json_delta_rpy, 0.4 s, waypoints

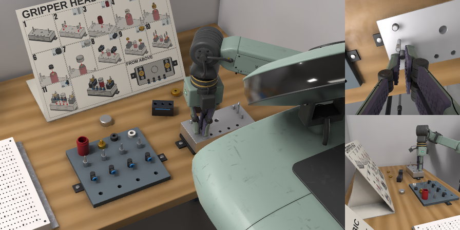R 594 -81 73, 0 0 -100, -25 -97 0, 7. Base. Camera -271 483 1070, 64 -36 -68, -47 -88 3

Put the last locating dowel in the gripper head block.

{"arm": {"position": {"x": 0.0, "y": 0.0, "z": -5.5}, "rotation": {"roll": 0.0, "pitch": 0.0, "yaw": -0.4}, "grip": 0.15}, "base": {"forward": 0.0, "left": 0.1, "turn_left": 0.0}}
